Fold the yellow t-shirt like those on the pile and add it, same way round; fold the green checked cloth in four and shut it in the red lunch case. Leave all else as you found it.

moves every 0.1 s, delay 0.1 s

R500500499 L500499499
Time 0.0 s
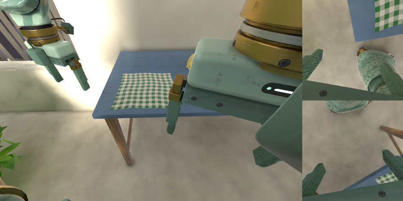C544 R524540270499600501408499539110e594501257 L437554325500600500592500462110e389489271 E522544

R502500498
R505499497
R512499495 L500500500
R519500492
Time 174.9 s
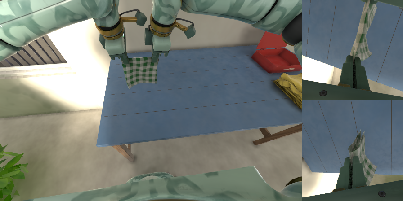C554 R505566348487595528510530405003e581519311 L477567345507595530510530405003e411528294 E493554

B501493500
B502489500
B502484499
B502479499
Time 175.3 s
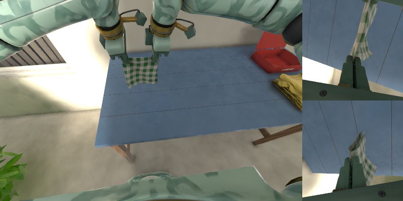C554 R505566348487595528510530405003e582519311 L477567345507595530510530405003e412528294 E493554

R501499499 B503474499
B503470499
B504466500
B505462499
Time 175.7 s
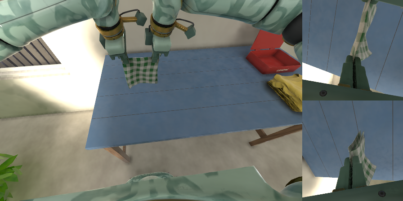C554 R505566348487595528510530405003e581519311 L477567345507595530510530405003e411528294 E493554

B505458499
B505453499
B505450499
B506447499
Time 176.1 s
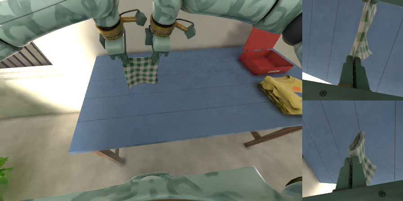C554 R505566348487595528510530405003e584519311 L477567345507595530510530405003e414528295 E493554

B507443498
B507440498
B507437498
B507435498
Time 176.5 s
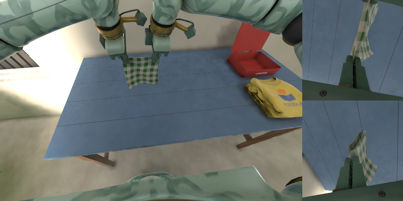C554 R505566348487595528510530405003e585519311 L477567345507595530510530405003e415528295 E493554

B508433499
B508431499
B508430498
B508428498
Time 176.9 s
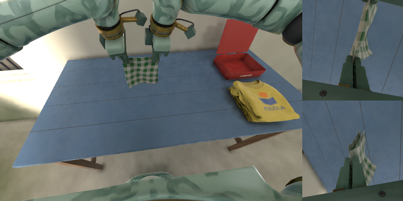C554 R505566348487595528510530405003e581519311 L477567345507595530510530405003e411528294 E493554

B508428498
B508426498
B508426498
B509426498
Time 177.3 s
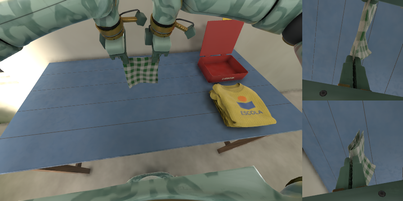C554 R505566348487595528510530405003e585519312 L477567345507595530510530405003e415528295 E493554

B509426498
B508427498
B508427498
B508429498
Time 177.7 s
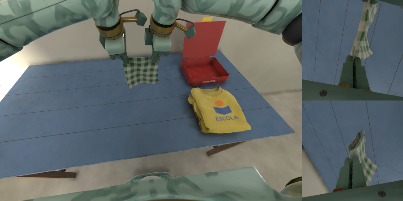C554 R505566348487595528510530405003e585519311 L477567345507595530510529405003e415528295 E493554

B508430498
B508431498
B508433499
B507437499
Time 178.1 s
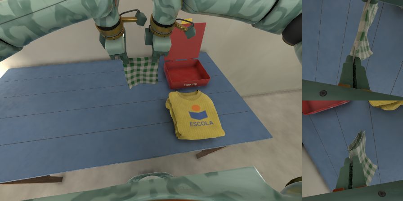C554 R505566348487595528510530405003e584519311 L477567345507595530510530405003e414528295 E493554

B507438499
B507441498
B506444498
B506448498
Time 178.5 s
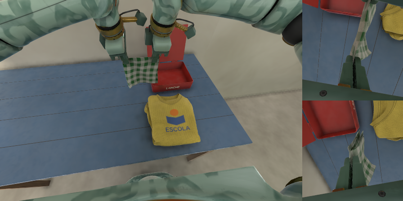C554 R505566348487595528510530405003e584519311 L477567345507595530510530405003e414528295 E493554

B506451499
B505455499
B504459499
B504462499
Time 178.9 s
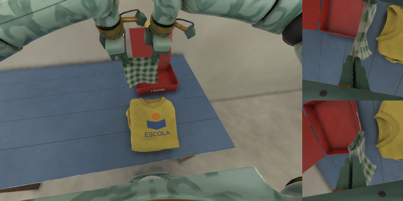C554 R505566348487595528510530405003e581519311 L477567345507595530510530405003e411528294 E493554

B504467499
B504471499
B503476499
B502480500
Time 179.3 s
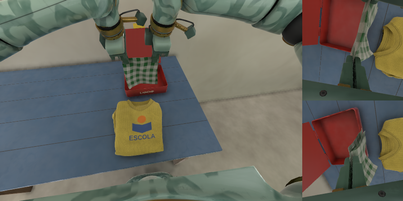C554 R505566348487595528510530405003e582519311 L477567345507595530510530405003e412528294 E493554

B502485500
B501490500
B500495500
hold
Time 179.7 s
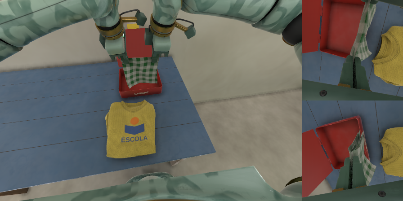C554 R505566348487595528510530405003e581519311 L477567345507595530510529405003e411528294 E493554

hold
hold
hold
hold
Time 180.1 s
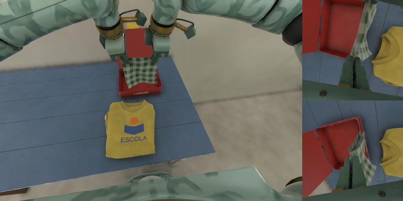C554 R505566348487595528510530405003e581519311 L477567345507595530510530405003e411528294 E493554

hold
hold
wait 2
R498500504501500500500 L499499503501500500500
R497500508 L497499508
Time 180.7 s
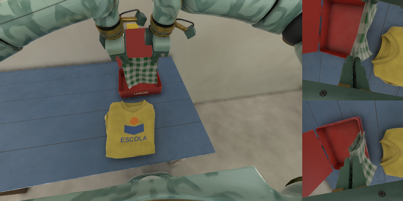C554 R505566348487595528510530405003e581519311 L477567345507595530510530405003e411528294 E493554

R495500514502499500500 L495500514502499500500
R493500518503499501500 L493501517503499500500
R492502521504499501500 L492501520504499501500
R492502524505499501500 L492502523505499501500
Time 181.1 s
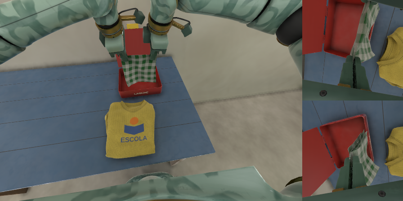C554 R503566354487594530511532406003e578520312 L475567350506594533511532406003e412529294 E493554

R492503525505499501500 L493503524505499501500
R492504525504499501500 L493503524505499500500
R493504524504499501500 L493503523505499500500
R494504524505499501500 L494504523504499500500
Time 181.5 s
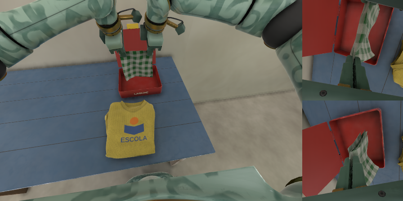C554 R500568366485592536513538408003e572523313 L472569362505592539512538408003e414533296 E493554

R494505523505499501500 L495505523504499501500
R494506524505499501500 L495505524505499501500
R494506525504500501500 L495505525505499500500
R495507526504500501500 L495506526504499500500
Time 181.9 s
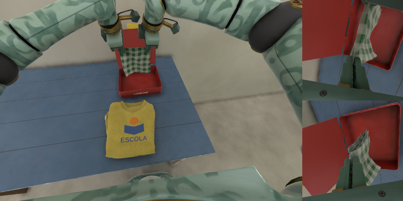C554 R497571376483590541514544411003e566526314 L469571372503590544513543411003e418536297 E493554

R496508525504500501500 L497508525504500500500
R496510523504500501500 L498510524505500501500
R497511519504500500500 L498512519
R497514515503500500500 L498513515503500500500
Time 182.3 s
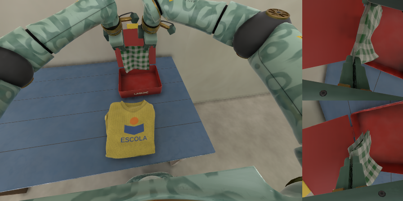C554 R496575386483587545513548413003e560531315 L468576382502587549513548413003e424539299 E493554

R498517512 L498516512
R498520510 L499520509
R499521507 L500521507
R499521504 L500521505
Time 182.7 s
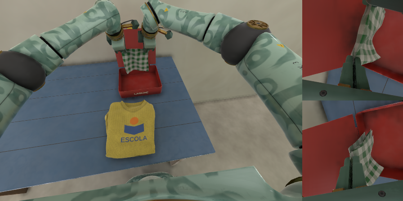C554 R495583392483587547514549414003e555536315 L467583387503587550513549414003e427543299 E493554

R499517502 L500517502
R500513500 L500512500
L500506499
hold
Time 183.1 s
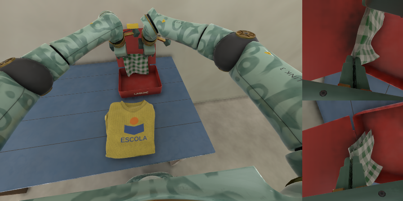C554 R495590393483587547514549414003e555539315 L467590388502586550513549414003e428546299 E493554

R500499499
hold
hold
L500499500
